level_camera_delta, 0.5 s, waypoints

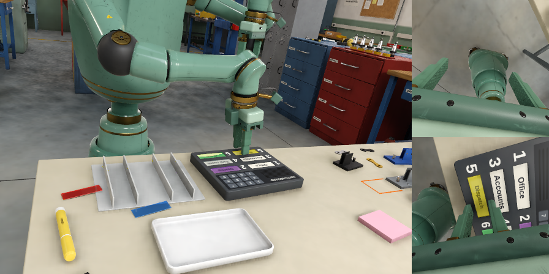R 142 338 787, 13 99 9, 44 2 -90, 29. L 162 155 1102, 0 100 0, -52 0 -85, 110. Camera 381, 5 38 92, 99 -14 0

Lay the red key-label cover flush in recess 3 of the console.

R347485394491493516500 L500500500
